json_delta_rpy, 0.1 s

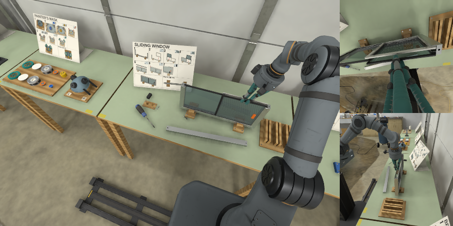R 635 18 235, 1 20 -98, 50 -85 -17, 14. Base. Camera 7 194 880, 54 20 -82, 34 -94 0

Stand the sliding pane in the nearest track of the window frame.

{"arm": {"position": {"x": -0.1, "y": -0.4, "z": -0.1}, "rotation": {"roll": -0.1, "pitch": 0.3, "yaw": -0.1}, "grip": 0.20}}
